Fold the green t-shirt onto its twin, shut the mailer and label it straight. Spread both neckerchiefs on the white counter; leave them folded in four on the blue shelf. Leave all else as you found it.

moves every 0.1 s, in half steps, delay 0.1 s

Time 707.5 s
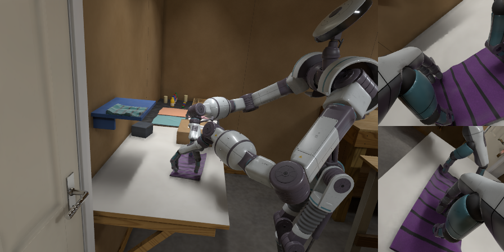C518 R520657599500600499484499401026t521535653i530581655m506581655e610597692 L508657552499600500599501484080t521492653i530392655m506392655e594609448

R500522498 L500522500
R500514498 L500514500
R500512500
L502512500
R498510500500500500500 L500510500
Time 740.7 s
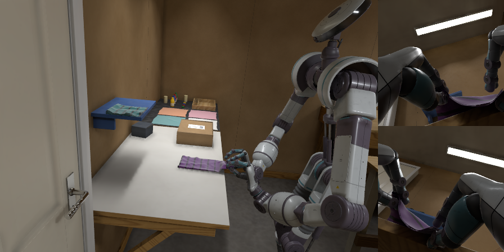C518 R568657593405494469507400499021t522506654i529542646m506552650e674627688 L566653565411491544490599501000t521455654i531440654m506442653e649636447

R494424500499500488500e516470533 L492452499501500480500
R492416501497500486500 L490446499499500480500
R490406501497500484500 L488442499498500478500
R506552500506500504500 L514524499501500508500
Rt503528490
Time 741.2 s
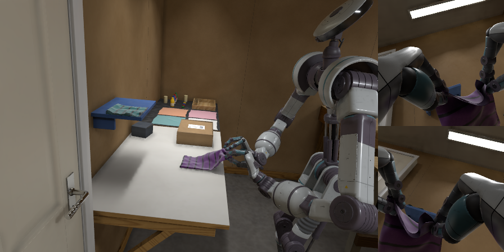C518 R564640594405508469492400502000t521535653i528550650m506552650e678619696 L563640566411508544509600500000t521455654i531440654m506442653e651631439

Ri500490495 L506534504
hold
hold
Rt502518495i499494497m500501501
R500500500t502511497i499498499m500503502
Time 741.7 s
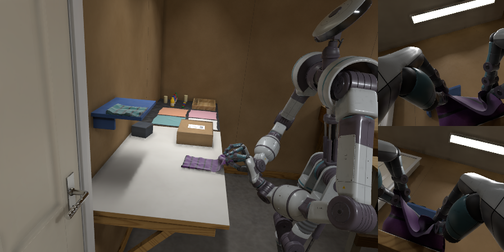C518 R566651593405503470497400499000t521538652i530552651m506552650e677623692 L564647566410501544501600500000t521455654i531440654m506441653e651633442

Rt502508498i500499500m500504502
hold
Ri500496498m500501500
hold
hold
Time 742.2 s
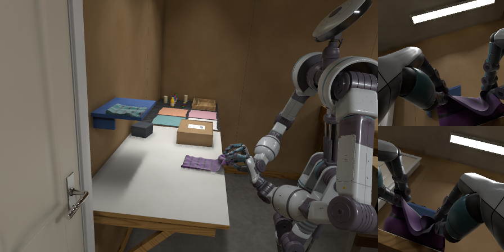C518 R566651593405503470497400499000t520539652i530554652m506556652e677623692 L564646566410501544501600500000t521455654i531440654m506441653e651633442

hold
hold
hold
hold
hold
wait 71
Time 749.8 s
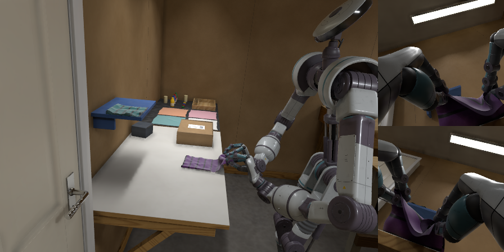C518 R566651593405503470497400499000t520538652i529554652m506556652e677623692 L564646566410501544501600500000t521455654i531440654m506441654e651633442

hold
R502500502 L502502500
R504502502500500502500 L504506500500500502500
R504506502500500504500 L506510500500500504500
R504506502498500506500 L504512500500500504500
R506506504498500506500 L504512498500500504500
R506506502500500506500 L506510500500500504500
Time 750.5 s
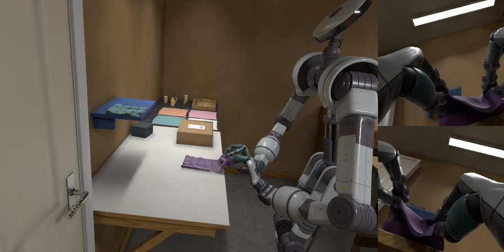C518 R567652594405500469500400500000t520538652i529554652m506556652e677624691 L565648566410499544499600500000t521455654i531440654m506441653e651633443

R506506502 L506510500500500504500
R504506504500500504500 L506512500500500504500
R506508504500500506500 L504512500500500506500
R504508502500500506500 L506510500
R506506502500500504500 L504510500500500504500
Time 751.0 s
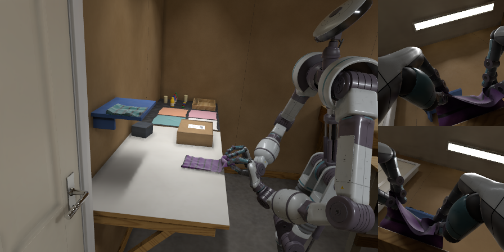C518 R569653594405496469505400499000t520538652i529554652m506556652e676625690 L567651565410494544494600501000t521455654i531440654m506441653e650634445

R506508504500500504500 L506512500500502504500
R506508502500500506500 L506512500500502506500
R504508502500500506500 L504512500500500506500
R504508502500500504500 L504512500
R506508502500500504500 L504512500500500504500
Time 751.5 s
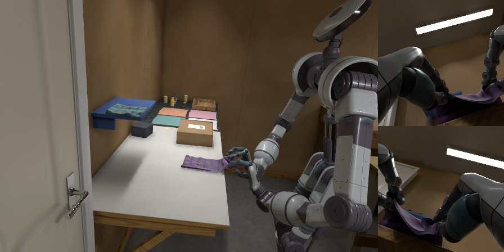C518 R570655595405492469509400499000t520538652i529554652m506556652e676626689 L568654565411490544489599501000t521455654i531440654m506441653e650635446

R506508502500500506500 L506512500500500504500
R506508502500500506500 L504512500500500506500
R504508502500500506500 L504512500
R504508504 L504512500500500504500
R504508504500500504500 L504512502500500504500
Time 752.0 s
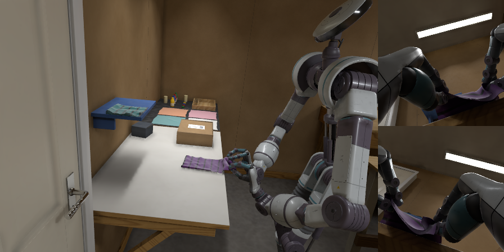C518 R572657596406487469514401498000t520538652i529554652m506556652e675627687 L569657565411487544486599501000t521455654i531440654m506441653e649636448

R504510502500500506500 L504512500500500506500
R504510502500500506500 L504512500500500506500
R504510502500500506500 L504512500500500504500
R504510502500500506500 L504512500500500504500
R504510502500500506500 L504512502500500506500
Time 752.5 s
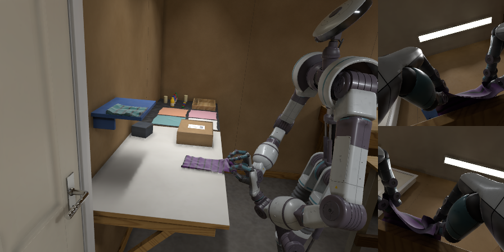C518 R573659596407483469519402498000t520538652i529554652m506556652e674629686 L571660565412482544481598502000t521455654i531440654m506441653e649638451

R504510502500500504500 L504512502500500506500
R504510502500500504500 L502512500500500504500
R504510502500500506500 L502512498500500504500
R504512502500500506500 L504512500500500504500
R504512502500500506500 L504512502500500506500
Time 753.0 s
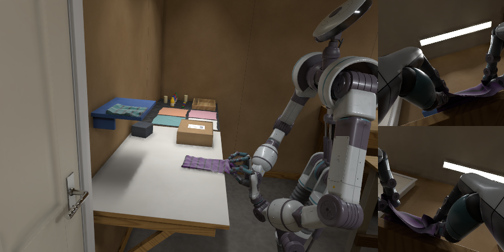C518 R574662597408478469524403498000t520538652i529554652m506556652e673630683 L572663565413478544476597502000t521455654i531440654m506441653e648639454

R504510502 L502512500
R504510502500500504500 L500510500500500504500
hold
L500502500
hold
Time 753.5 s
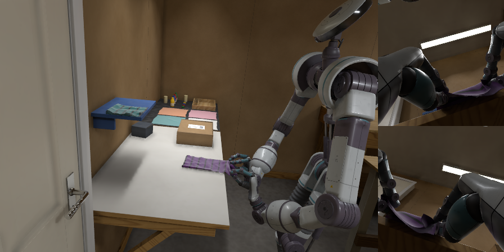C518 R575664597408475469527404498000t520538652i529554651m506556652e672632681 L572665565414475544473596502000t521455654i531440654m506441653e647640456

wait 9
R500500500498500502500t502503499i501508503m499509502
Rt501490501i501527506m499525504
R500500498500500502500t501481501i501538504m499538504
Rt500480501i500534501m500527500
R500500498500500502500t500488500i500520498m501514498
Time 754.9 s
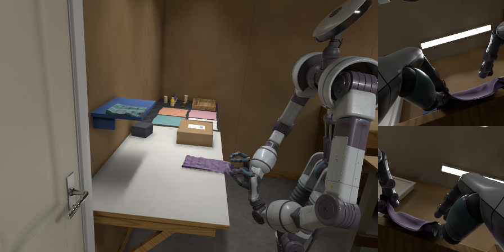C518 R575664597409474469528404498028t521530653i530576658m505580656e672632681 L572665565414475544473596502000t521455654i531440654m506441653e647640456

Ri500511498m501508499
Rm500505500
hold
hold
hold
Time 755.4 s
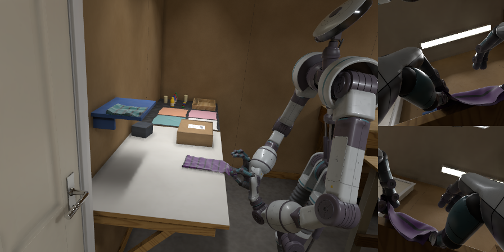C518 R575664597409473469529404498060t521517653i530598655m506598655e672632680 L572665565414475544473596502000t521455654i531440654m506441653e647640456

hold
R500500498500500502500
R500502494
R497502492500500504500
R497504490
R499504488500500504500
R499504488500502504500
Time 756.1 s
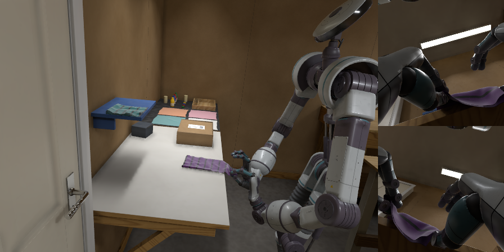C518 R575664595410471469531405498060t521517653i530598655m506598655e670633679 L572665565414475544473596502000t521455654i531440654m506441653e647640456

R499502488500502504500
R499502488
R499502490500500502500
R500502494
R500502498
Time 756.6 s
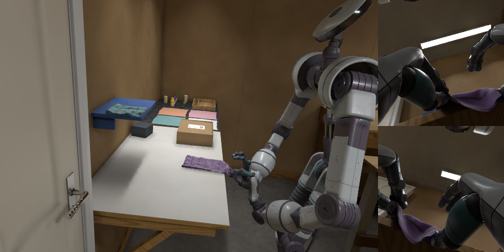C518 R575665592410468470534406497060t521517653i530598655m506598655e669635676 L572665565414475544473596502000t521455654i531440654m506441653e647640456

hold
R500500500
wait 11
R500506502t500498500i500503500m500503500
R502510504500498502500t500495500i500505500m500505500
R504516506i500505500
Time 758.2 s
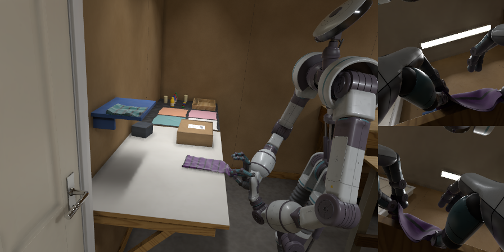C518 R575666592410468469534406498063t521517653i530599655m506600655e669636675 L572665565414475544473596502000t521455654i531440654m506441653e647640456

R504522506500500502500m500503500
R506528506500500504500
R506528504
R504528502500500502500
R504528502500500502500
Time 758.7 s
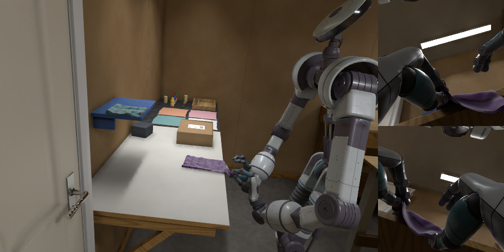C518 R577672594412466468537407498070t521513653i530603655m506603655e667637672 L572665565414475544473596502000t521455654i531440654m506441653e647640456

R504528500500500502500
R504528498500500502500
R504526498
R504524496
R504520496
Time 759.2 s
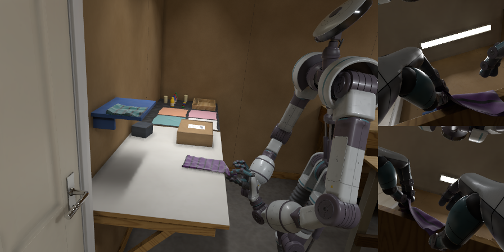C518 R578679593412464468539408498070t521513653i530603655m506603655e665640666 L572665565414475544473596502000t521455654i531440654m506441653e647640456

R502516498
hold
hold
hold
R500500500500500502500
hold
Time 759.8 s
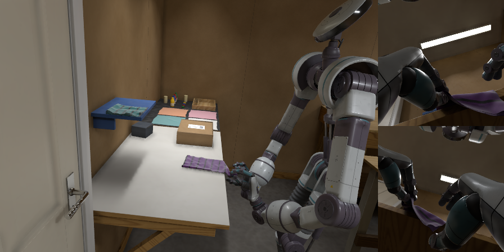C518 R578682593412464468539408498070t521513653i530603655m506603655e665641664 L572665565414475544473596502000t521455654i531440654m506441653e647640456

R500500498
R500500496
R499500492
R497500492
R495500490
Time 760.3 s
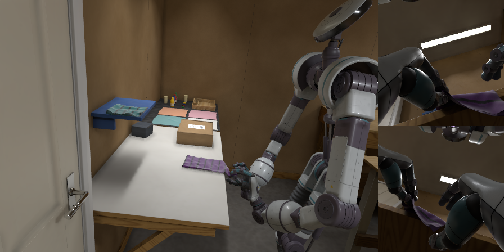C518 R578682592413463468540408498070t521513653i530603655m506603655e664642663 L572665565414475544473596502000t521455654i531440654m506441653e647640456

R495498490500502500500
R493498488
R493498488e504504494
R491498489e502504494
R491498491e500502496
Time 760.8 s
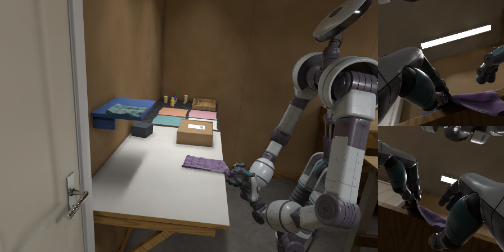C518 R576681589412463469540408497070t521513653i530603655m506603655e664643661 L572665565414475544473596502000t521455654i531440654m506441653e647640456

R484494495
R480494495
R478496496
R478494498
R480494499
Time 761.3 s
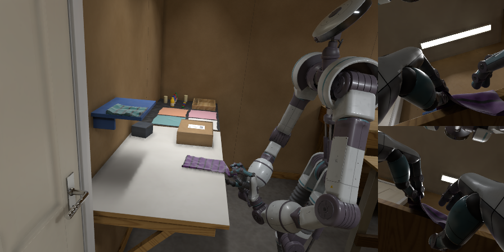C518 R572680588412463469540408497070t521513653i530603655m506603655e662643660 L572665565414475544473596502000t521455654i531440654m506441653e647640456

R486492499
R492490499
R494486500
R496484500
R498480500
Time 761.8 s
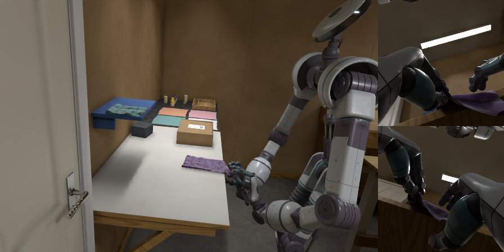C518 R569678587412463469540408497070t521513653i530603655m506603655e660643661 L572665565414475544473596502000t521455654i531440654m506441653e647640456

R500478498
R500478500
R500480500
R502482500
R506482500
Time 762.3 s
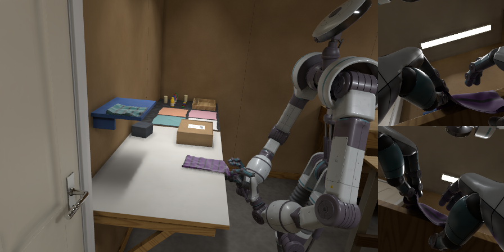C518 R568672587412463469539408497070t521513653i530603655m506603655e661641665 L572665565414475544473596502000t521455654i531440654m506441653e647640456

R510482501
R512482501
R512484501
R510484501
R510484503
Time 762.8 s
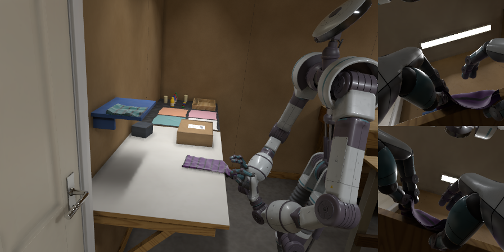C518 R571668587412463469539408497070t521513653i530603655m506603655e664639669 L572665565414475544473596502000t521455654i531440654m506441653e647640456

R512486505
R512486505500500500500
R510488505e515494511
R510488505e515494509
R510490505
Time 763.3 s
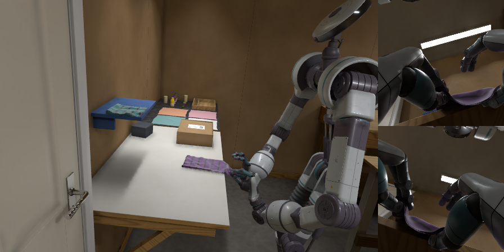C518 R574664588412464469539408497070t521513653i530603655m506603655e666637672 L572665565414475544473596502000t521455654i531440654m506441653e647640456

R508490505
R506492504
R506494502
R504496502
R504496504
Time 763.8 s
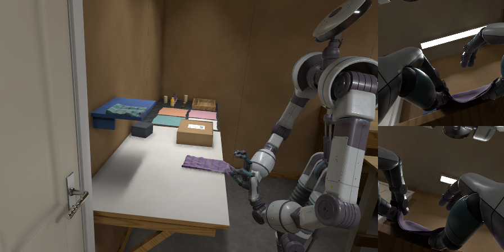C518 R576661589412464469539408497070t521513653i530603655m506603655e668636675 L572665565414475544473596502000t521455654i531440654m506441653e647640456

hold
R502498502
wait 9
Rt500501500
R502500500t500505500i500496500m500496500
R504502500t500506500i500495500m500495500
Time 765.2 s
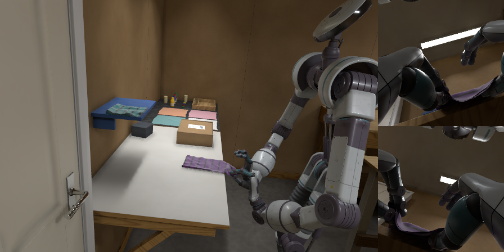C518 R576661590412463469539408497070t521513653i530603655m506603655e669635675 L572665565414475544473596502000t521455654i531440654m506441653e647640456

R506502498m500495500
R506502498t500504500i500495500m500495500
R508502497t500504500i500495500m500495500
R508502499i500495500m500495500
R510504499t500504500i500494500m500495500
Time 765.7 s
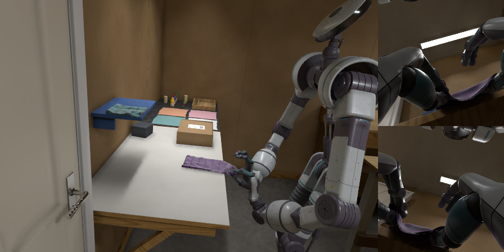C518 R578661590412463469539408497055t521520653i530596655m506596655e670636675 L572665565414475544473596502000t521455654i531440654m506441653e647640456

R508504499t500504500i500494500m500495500
R508506497t500504500i500494500m500495500
R506504498t500504500i500494500m500495500
R504504498t500504500i500494500m500495500
R502504500t500504500i500494500m500495500
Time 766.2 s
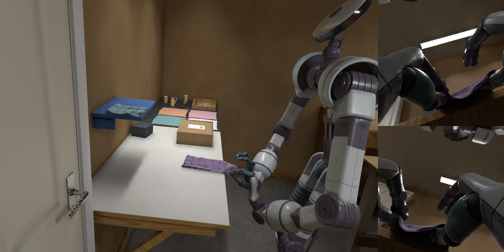C518 R580662589412463469539408497041t521525653i530587655m506588655e671636675 L572665565414475544473596502000t521455654i531440654m506441653e647640456

R502506500t500504500i500494500m500495500
R500508500t500504500i500494500m500495500
R500508500t500505500i500494500m500495500
R498506500t500505500i500494500m500495500
R498506500t500505500i500494500m500495500
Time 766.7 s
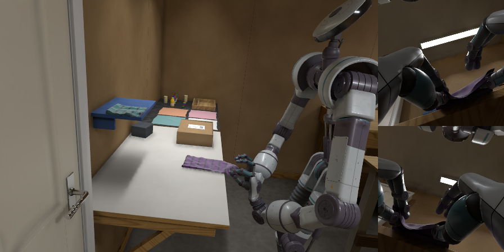C518 R580664589412463469539408497027t521531653i530577655m506580655e670636674 L572665565414475544473596502000t521455654i531440654m506441653e647640456

R498508500t500505500i500493500m500495500
R498510500t500505500i500493500m500495500
R496510500t500505500i500493499m500495500
R496508500t500505500i500493499m500495500
R496508500t500505500i500494499m500494500
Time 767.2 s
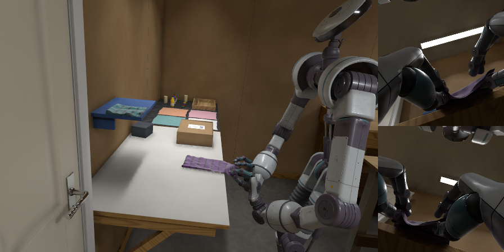C518 R580666589412463469539408497010t522539653i530567655m506572655e669637673 L572665565414475544473596502000t521455654i531440654m506441653e647640456

R496508500t500505500m500494500
R496506500t500506500m500494500
R496504500t500506500m500494500
R498504502t500507500
Rt500504499m500498499
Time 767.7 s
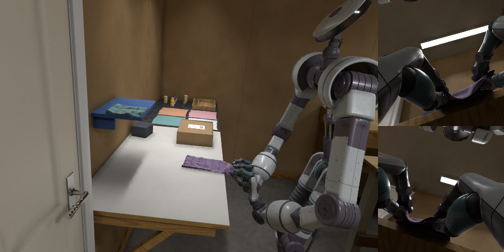C518 R579668589412463469539408497000t522544654i530563655m506563655e668638671 L572665565414475544473596502000t521455654i531440654m506441653e647640456

R500500500t501515495i499490497m501495497
Rt502526490i498482493m501491495
Rt503534486i498477490m501489494
hold
hold
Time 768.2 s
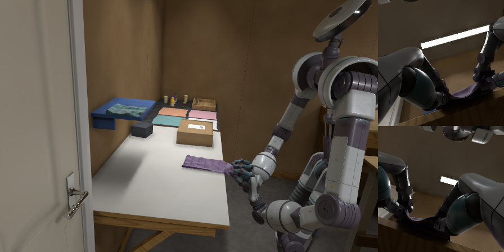C518 R578668589412463469539408497000t520546654i528563655m506561654e668638671 L572665565414475544473596502000t521455654i531440654m506441653e647640456

hold
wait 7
R498500500500500498500 L500498500
R498496500500500496500 L500494500500500498500
R496492502500500496500 L500490500
R496492502500498496500 L500488498500500496500
